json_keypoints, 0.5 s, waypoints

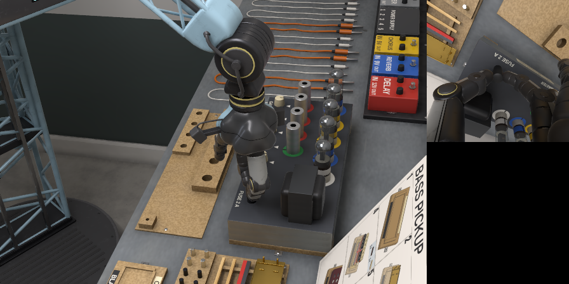R 846 141 92, 0 0 -100, -89 46 0, 14, tips 0 -20 175, 30 105 171, 0 17 177, -30 103 172. Camera 1507 -495 867, -62 52 -59, 68 73 -7
{"arm": {"points": [846.1, 141.0, 212.1, 861.0, 133.4, 92.1, 830.9, 149.1, 92.2], "thumb": [0.0, -19.9, 175.3], "index": [30.3, 104.8, 171.5], "middle": [0.0, 17.4, 177.0], "ring": [-30.3, 103.4, 172.1]}}

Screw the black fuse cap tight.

{"arm": {"points": [846.3, 141.3, 212.9, 849.2, 131.2, 92.9, 843.5, 150.3, 92.8], "thumb": [0.0, -5.9, 169.3], "index": [30.3, 97.8, 175.5], "middle": [0.0, -3.5, 168.0], "ring": [-30.3, 96.4, 176.1]}}
